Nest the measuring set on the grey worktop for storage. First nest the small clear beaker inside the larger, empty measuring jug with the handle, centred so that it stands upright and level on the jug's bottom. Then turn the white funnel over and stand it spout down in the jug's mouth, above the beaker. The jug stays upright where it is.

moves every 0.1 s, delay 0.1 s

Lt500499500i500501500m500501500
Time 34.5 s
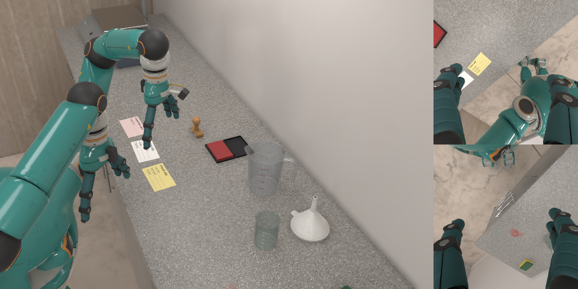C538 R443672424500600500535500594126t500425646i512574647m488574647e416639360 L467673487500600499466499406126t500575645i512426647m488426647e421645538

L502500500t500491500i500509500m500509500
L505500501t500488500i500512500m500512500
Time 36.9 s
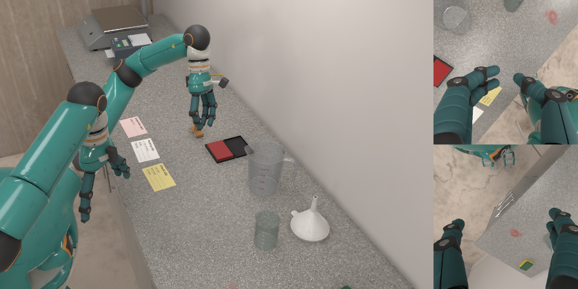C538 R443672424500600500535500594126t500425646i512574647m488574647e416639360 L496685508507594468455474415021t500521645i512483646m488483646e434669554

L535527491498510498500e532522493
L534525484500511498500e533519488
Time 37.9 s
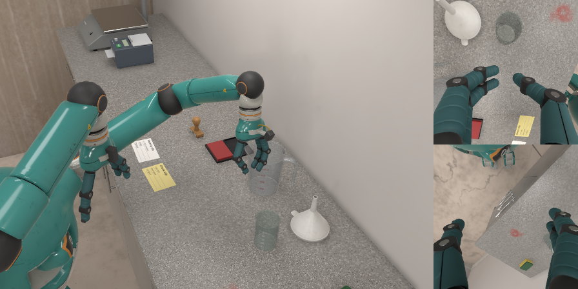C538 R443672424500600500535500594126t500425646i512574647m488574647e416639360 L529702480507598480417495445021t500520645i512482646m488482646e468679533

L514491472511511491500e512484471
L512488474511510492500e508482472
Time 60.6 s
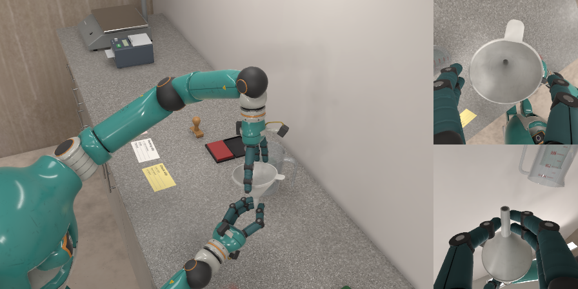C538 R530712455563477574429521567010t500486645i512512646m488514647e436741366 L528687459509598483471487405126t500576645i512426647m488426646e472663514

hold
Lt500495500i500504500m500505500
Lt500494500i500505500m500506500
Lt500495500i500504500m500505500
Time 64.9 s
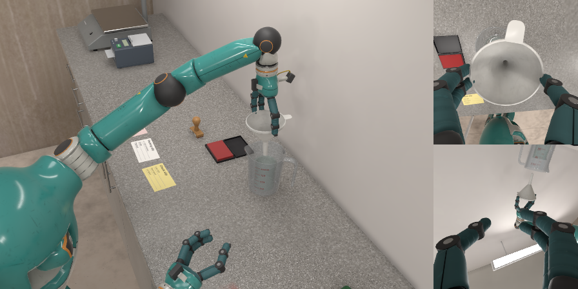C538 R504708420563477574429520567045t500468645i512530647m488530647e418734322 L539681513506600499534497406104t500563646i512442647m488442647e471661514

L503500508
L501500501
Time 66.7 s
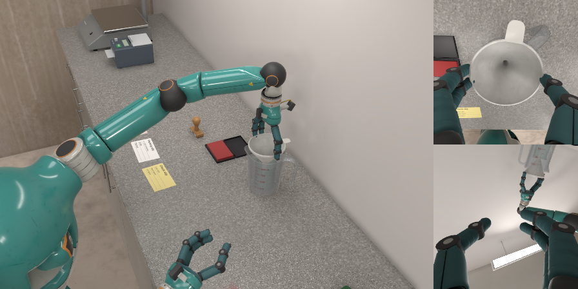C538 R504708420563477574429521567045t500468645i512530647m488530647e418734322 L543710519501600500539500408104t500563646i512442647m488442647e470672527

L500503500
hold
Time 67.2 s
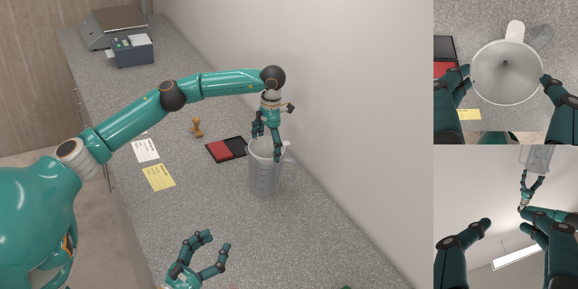C538 R504709420563477574429521567045t500468645i512530647m488530647e418734322 L543712519501600500539500408104t500563646i512442647m488442647e470673528

L500502497
hold
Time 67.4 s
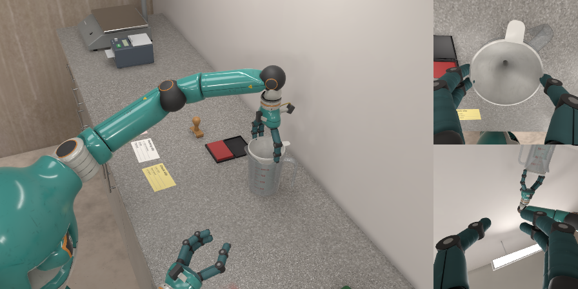C538 R504709420563477574429521567045t500468645i512530647m488530647e418734322 L543712519501600500539500408104t500563646i512442647m488442647e470673528

Lt500490501i500509501m500509501
Lt500497501i500503501m500503501
Lt500501500i500499500m500499500
Lt500502500i500498500m500498500
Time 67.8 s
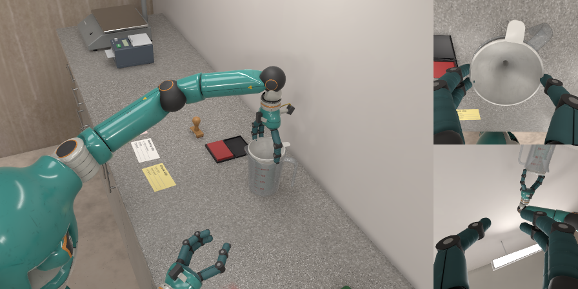C538 R504709420563477574429520567045t500468645i512530647m488530647e418734322 L543712518501600500539500408107t500565646i512441647m488441647e470673528

Lt500502500i500497500m500497500
Lt500503500i500496500m500496500
Lt500510500i500488500m500488500
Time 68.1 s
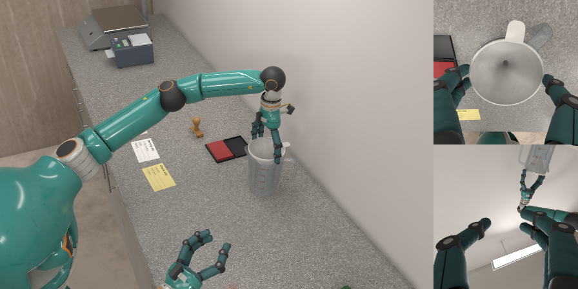C538 R504709420563477574429520567045t500468645i512530647m488530647e418734322 L543712518501600500539500408110t500566645i512439647m488440647e470673528

Lt500508500i500490501m500490501
Li500492500m500491500
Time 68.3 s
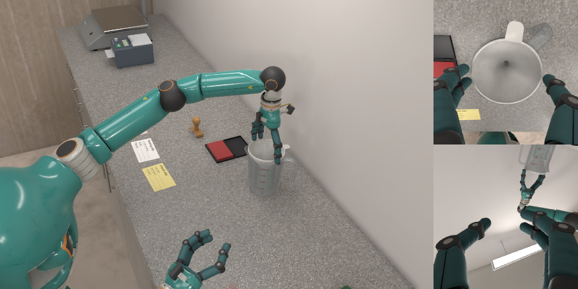C538 R504709420563477574429521567045t500468645i512530647m488530647e418734322 L542712518501600500539500408125t500573646i512431647m488431647e470673528

hold
hold
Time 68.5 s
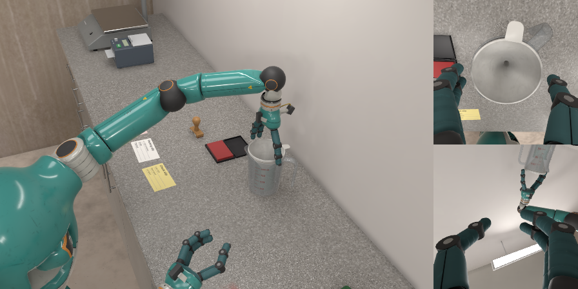C538 R504709420563477574429520567045t500468645i512530647m488530647e418734322 L543712518501600500539500408126t500575645i512427647m488426647e470673528

hold
L500498500
L500490500
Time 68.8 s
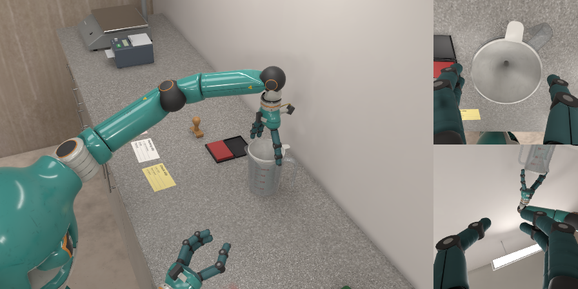C538 R504709420563477574429520567045t500468645i512530647m488530647e418734322 L543712518501600500539500408126t500575645i512426647m488426647e470673528

L499481500
L494475498
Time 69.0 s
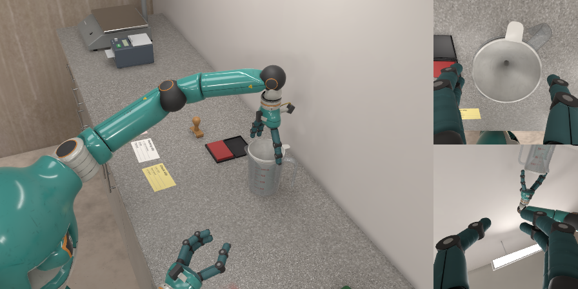C538 R504709420563477574429520567045t500468645i512530647m488530647e418734322 L543711518501600500539500408126t500575645i512426647m488426647e470673527

L486473496
L472475494
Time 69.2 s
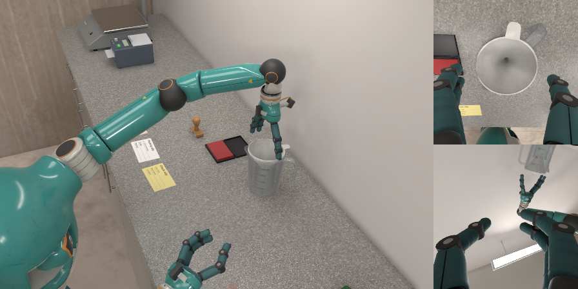C538 R504709420563477574429520567045t500468645i512530647m488530647e418734322 L541705518501600500539500408126t500575645i512426647m488426647e470671526

L459479492500500501500
L455482491
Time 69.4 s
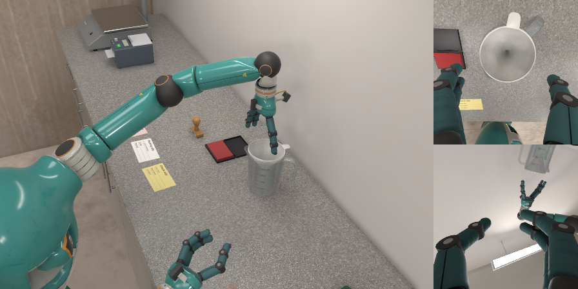C538 R504709420563477574429520567045t500468645i512530647m488530647e418734322 L536699517502600501539500408126t500575645i512426647m488426647e466669530

L458483490
L468488492e483497515
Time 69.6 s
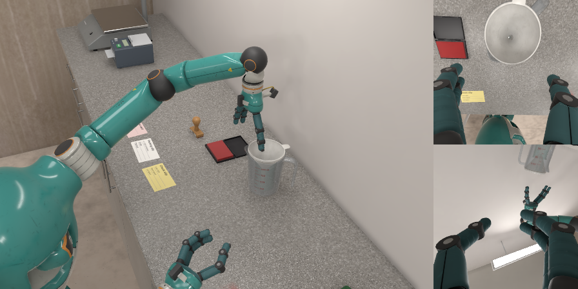C538 R504708420563477574429521567045t500468645i512530647m488530647e418734322 L526695515502600501539500408126t500575645i512426647m488426647e460669537

L479492495e487494509
L489496498
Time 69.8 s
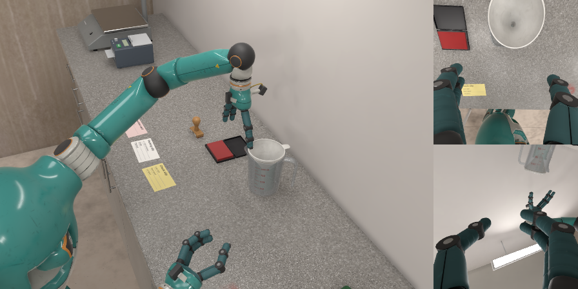C538 R504709420563477574429521567045t500468645i512530647m488530647e418734322 L519692513502600501539500408126t500575645i512426647m488426647e456668540

hold
hold
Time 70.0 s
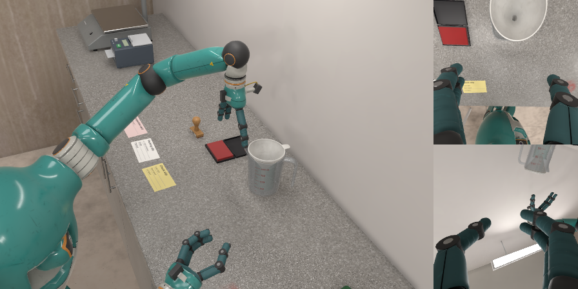C538 R504708420563477574429521567045t500468645i512530647m488530647e418734322 L516691513502600500539500408126t500575645i512426647m488426647e455667542

hold
hold
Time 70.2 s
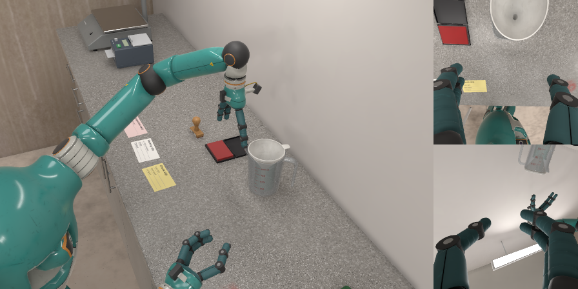C538 R504709420563477574429520567045t500468645i512530647m488530647e418734322 L516691513501600500540500408126t500575645i512426647m488426647e455668542

hold
hold
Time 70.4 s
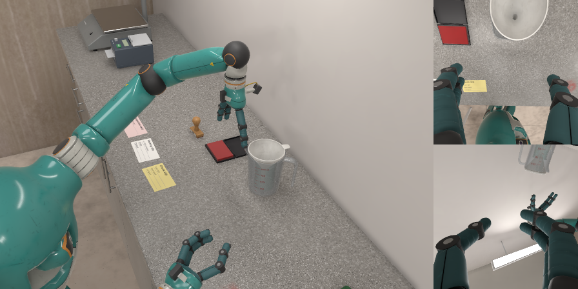C538 R504709420563477574429520567045t500468645i512530647m488530647e418734322 L516691513501600500539500408126t500575645i512426647m488426647e455667542

hold
hold
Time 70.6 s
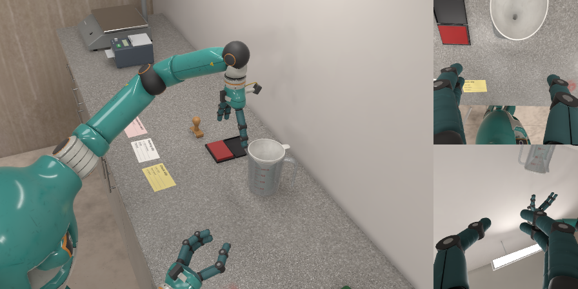C538 R504709420563477574429520567045t500468645i512530647m488530647e418734322 L516691513501600500539500408126t500575645i512426647m488426647e455667542

hold
hold
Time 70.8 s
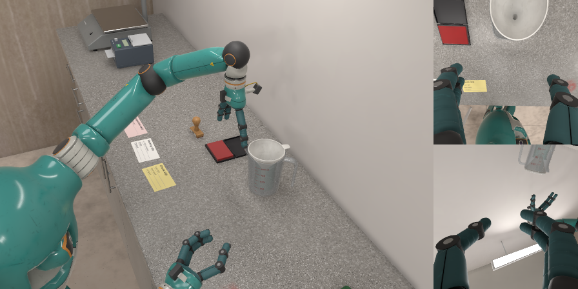C538 R504709420563477574429521567045t500468645i512530647m488530647e418734322 L516691513501600500539500408126t500575645i512426647m488426647e455667542

hold
hold
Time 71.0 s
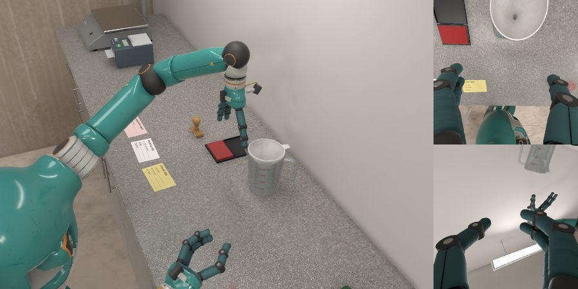C538 R504709420563477574429521567045t500468645i512530647m488530647e418734322 L516691513501600500539500408126t500575645i512426647m488426647e455667542

done
